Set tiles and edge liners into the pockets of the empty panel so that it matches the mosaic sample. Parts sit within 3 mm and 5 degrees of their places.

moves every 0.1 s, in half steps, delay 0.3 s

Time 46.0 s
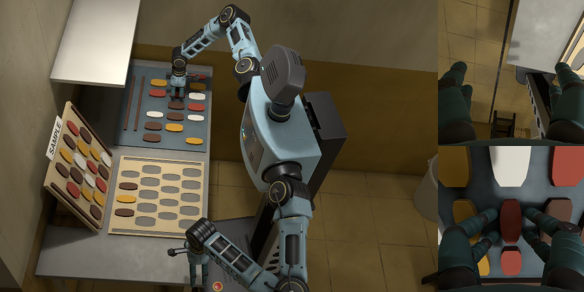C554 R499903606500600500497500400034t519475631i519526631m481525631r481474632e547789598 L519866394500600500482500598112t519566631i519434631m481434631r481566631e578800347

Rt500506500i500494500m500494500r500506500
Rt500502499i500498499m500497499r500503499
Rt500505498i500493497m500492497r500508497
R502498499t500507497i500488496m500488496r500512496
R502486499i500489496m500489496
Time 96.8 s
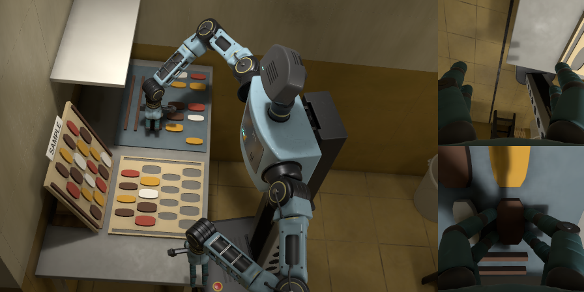C554 R475902560500600500497500400033t519475631i519524631m481524631r481475631e528800591 L519866394500600500482500598112t519566631i519434631m481434631r481566631e578800347

R503464435
R503478407e469508484
R505488387e457516475
R505496376e445524463
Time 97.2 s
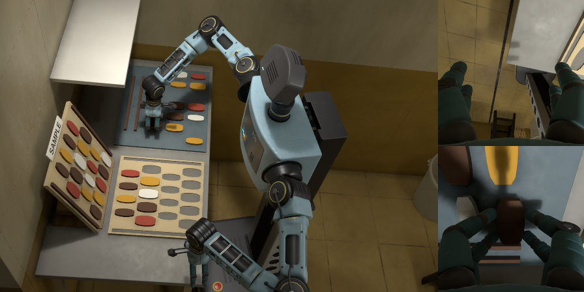C554 R475895555500600500497500400033t519475631i519524631m481524631r481475631e529799591 L520866394500600500482500598112t519566631i519434631m481434631r481566631e578800347

R505498373498500501500
R505498373
R505498373
R506502375
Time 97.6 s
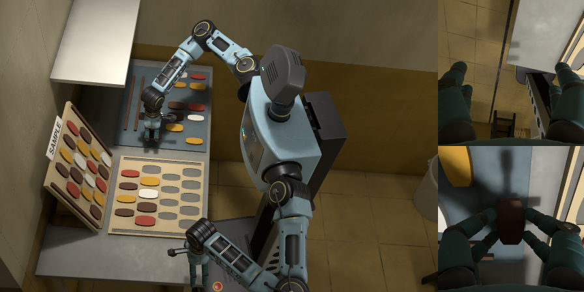C554 R476894536500600500496500400033t519475631i519524631m481524631r481475631e521802586 L519866394500600500482500598112t519566631i519434631m481434631r481566631e578799347

R506508382
R506516401
R505522422e462526444
R503522451
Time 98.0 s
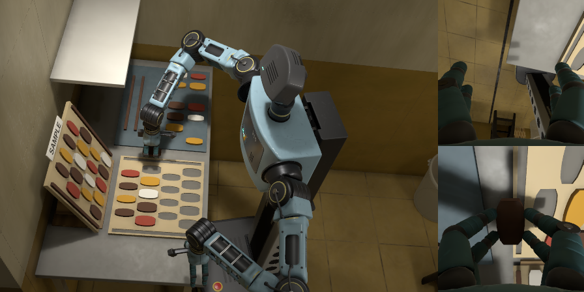C554 R477894516500600500496500400033t519475631i519524631m481524631r481475631e512808577 L519866394500600500482500598112t519566631i519434631m481434631r481566631e578799347

R502520476
R502512492
hold
hold
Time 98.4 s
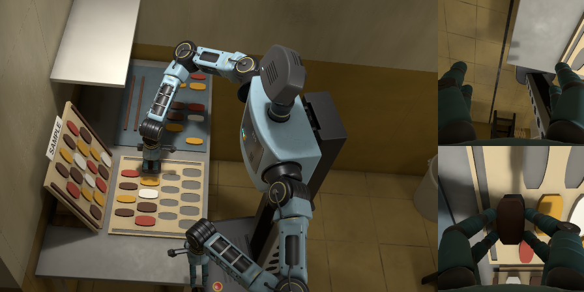C554 R477898506500600500496500400033t519475631i519524631m481524631r481475631e507812569 L519866394500600500482500598112t519566631i519434631m481434631r481566631e578799347

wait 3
R501500502
R502500503
hold
hold
